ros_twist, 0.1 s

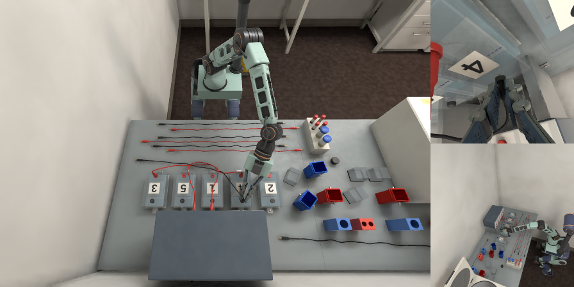R 735 121 90, 67 -30 -68, 42 91 1, 11. Base. Camera 887 5 889, -44 0 -90, 0 100 0

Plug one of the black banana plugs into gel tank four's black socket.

twist: {linear: {x: 0.000, y: 0.000, z: 0.000}, angular: {x: 0.00, y: 0.00, z: 0.00}}
gripper: {position: 0.000}
cmd_vel: {linear: {x: 0.000, y: 0.000}, angular: {z: 0.00}}
